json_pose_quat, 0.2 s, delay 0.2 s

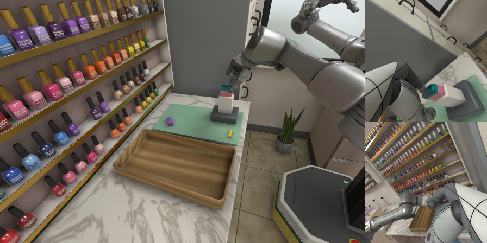R 331 15 438, -17 90 -40, 98 18 -1, 104, tips 9 -10 133, 25 112 135, 7 113 135, -11 113 131. L 590 202 201, 37 10 -92, -41 91 -7, 13, tips 15 -30 134, 16 -71 135, 7 -47 72, -11 -44 66. Base. Camera 411 856 534, 44 -67 -60, -86 -50 -9
{"right": {"position": [0.331, 0.015, 0.438], "rotation": [0.424, -0.536, -0.642, -0.348], "gripper": 0.104, "thumb": [0.009, -0.010, 0.133], "index": [0.025, 0.112, 0.135], "middle": [0.007, 0.113, 0.135], "ring": [-0.011, 0.113, 0.131]}, "left": {"position": [0.590, 0.202, 0.201], "rotation": [0.194, -0.212, 0.958, 0.007], "gripper": 0.013, "thumb": [0.015, -0.030, 0.134], "index": [0.016, -0.071, 0.135], "middle": [0.007, -0.047, 0.072], "ring": [-0.011, -0.044, 0.066]}, "base": [0.000, 0.000, 0.000]}

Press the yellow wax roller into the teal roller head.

{"right": {"position": [0.332, 0.015, 0.437]}, "left": {"position": [0.571, 0.235, 0.169], "rotation": [0.161, -0.447, 0.879, 0.043], "gripper": 0.012, "index": [0.016, -0.070, 0.135], "middle": [0.007, -0.047, 0.079], "ring": [-0.011, -0.044, 0.071]}}
